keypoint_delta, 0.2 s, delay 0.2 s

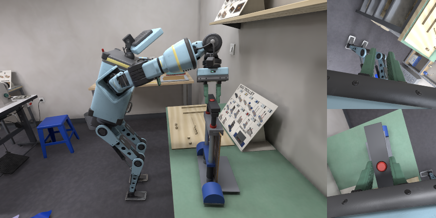R 172 245 609, -4 94 -35, -100 0 9, 32. L -72 469 1704, 21 81 -54, 30 -58 -75, 23. Base. Camera 1403, -3 40 91, 100 7 0

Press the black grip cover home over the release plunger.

R498500499470499502530500497 B500500500
